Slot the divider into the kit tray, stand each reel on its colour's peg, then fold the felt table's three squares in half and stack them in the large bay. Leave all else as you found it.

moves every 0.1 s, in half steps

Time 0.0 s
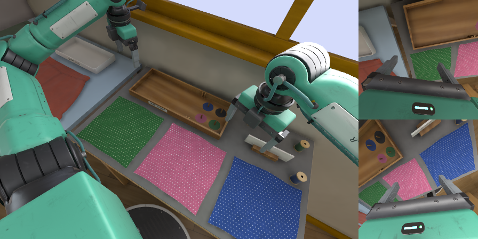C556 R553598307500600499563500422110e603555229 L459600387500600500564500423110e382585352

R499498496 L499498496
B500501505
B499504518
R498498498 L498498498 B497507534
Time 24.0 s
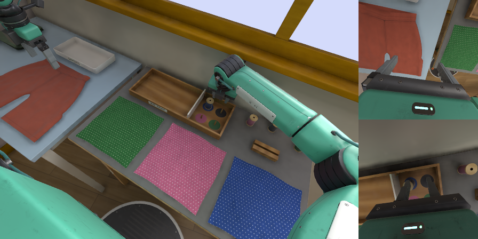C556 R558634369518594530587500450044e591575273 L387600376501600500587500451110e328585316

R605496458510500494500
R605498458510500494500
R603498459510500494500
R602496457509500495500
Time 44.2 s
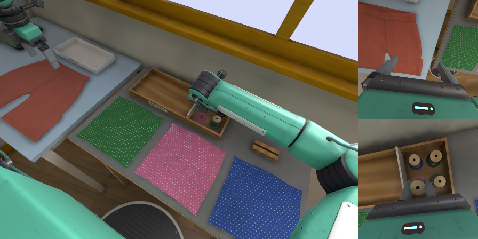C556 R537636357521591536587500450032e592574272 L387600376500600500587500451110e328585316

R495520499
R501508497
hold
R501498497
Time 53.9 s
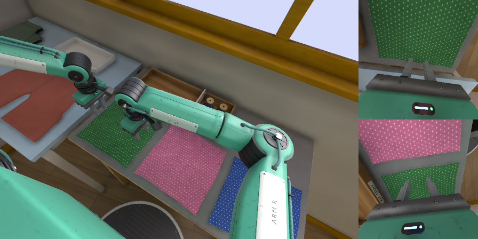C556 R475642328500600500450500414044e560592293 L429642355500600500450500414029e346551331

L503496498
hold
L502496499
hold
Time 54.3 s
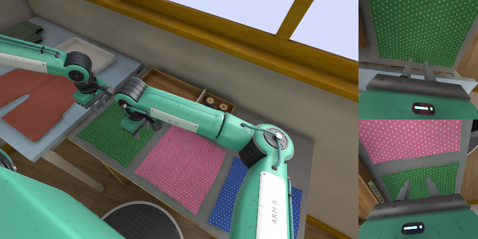C556 R475642328500600500450500414044e560592293 L429641355500600500450500414029e347550331

hold
R500516496500500500484 L498516497
R501534495500502500500 L498532497500502500500
R503544494 L498540497
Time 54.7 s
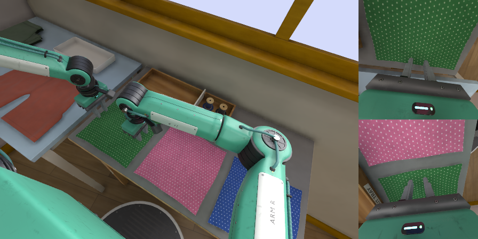C556 R475647328500600500449500414028e560594293 L429646355500600500449500414029e348551332

R501542495 L498538497
R499534494 L500530496
R500520496 L501518497
hold
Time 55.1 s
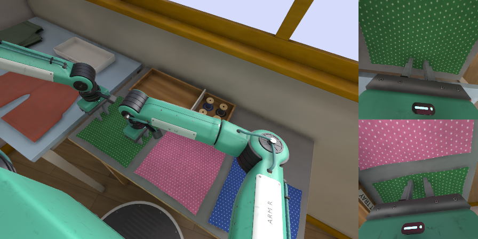C556 R475652327500600500449500414028e561597292 L429651355500600501449501414029e350552335

R501508497
L499508498500500500497
hold
hold
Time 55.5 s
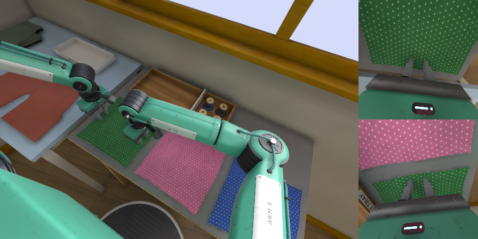C556 R475652327500600500449500414028e561597292 L429651355500600501449501414026e349552334

hold
hold
R501506497500500500490 L501506497498500501490
R501502497500500500490 L501504497498500501490
R501502497500500500490 L498504497500500500492
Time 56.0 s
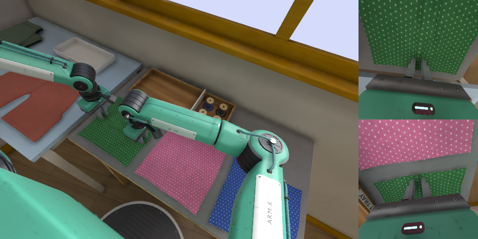C556 R475652327500600500449500414018e561597292 L429651355500600501449501414016e350552335

R501502497500500500491 L498504497500500500492
R501502497500500500493 L500502496498500501495
hold
R501502497500500500495 L498502497500500500495
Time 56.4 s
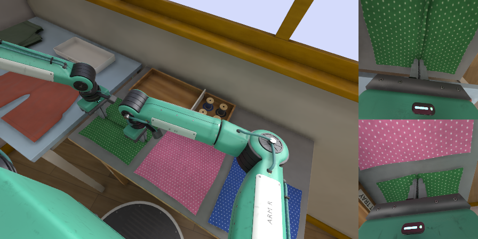C556 R475652327500600500449500414003e561597292 L429651355500600501449501414002e350552334

hold
hold
R501490497 L501490497
R501474497 L501474497
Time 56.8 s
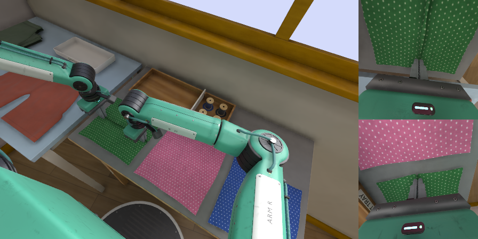C556 R475652327500600500449500414002e561597292 L429651355500600501449501414002e349552334

R501450497 L501450497
R502432496 L500434496
R501422497 L498422497
R501418497 L499418498e483492478
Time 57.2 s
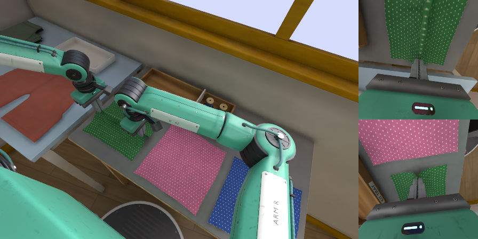C556 R475638327500600500449500414002e561590293 L428637355500600501449501414002e345550329

R501416497 L502416499e487490482
R501414497 L502416499
R504414500502500499500e496426500 L503414501
R510418506503500498500e498420497 L508418507502500499500
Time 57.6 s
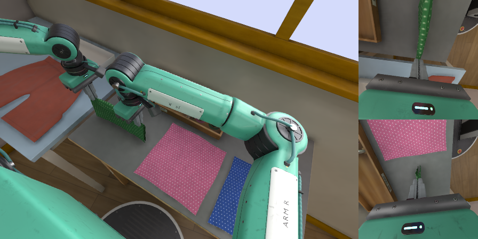C556 R475620327500600500449500414002e560577293 L429619355500600501449501414002e342547324

R526434525509500495500e503442494 L527434526509500495500
R546456548514500492500e513464490 L545456546514500492500
R561478562517500490500e519480489 L557480559517500490500
R566494566521500488500 L563494565521500488500
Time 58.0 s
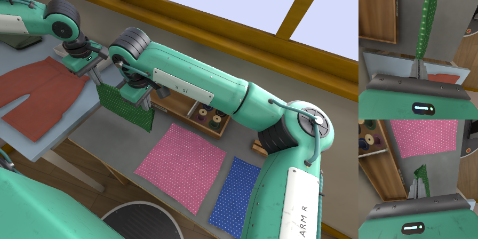C556 R484609337505599509449511415002e563568291 L437608364505599509449511415002e349538326

R565500569523500487500 L565498569523500487500
R563498565521498488500 L563500565523498487500
R566496566521498488500 L563500565523498487500
R566498566523500487500 L563500565523500487500
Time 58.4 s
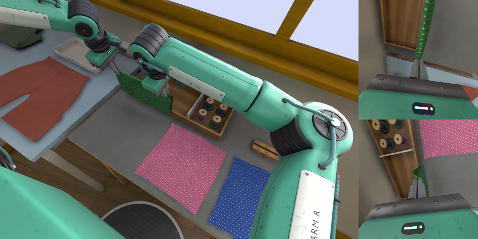C556 R498609352514596524452528417002e568565288 L451608379514596525451528417002e360532332

R565500569523500487500 L564500567523500487500
R565500569523500487500 L562500568523500487500
R565498569521500488500 L565500569522500485500
R563498565521500488500 L563500565520498486500
